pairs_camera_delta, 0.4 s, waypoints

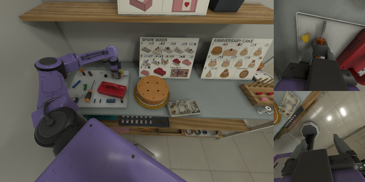R 424 131 211, 0 57 82, 86 42 -29, 94. L -164 -134 811, 0 57 82, -2 82 -57, 44. Base. Head 31 55. Camera 624, 0 -57 -82

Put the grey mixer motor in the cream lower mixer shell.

R: position x=+0 y=+0 z=+0 | L: position x=+2 y=-16 z=-24 rotation rx=-0.1 ry=+0.5 rz=+0.9 grip=-10 | base forward=+0 left=+0 turn_left=+0.0 | head pan=-0.1 tilt=+0.0
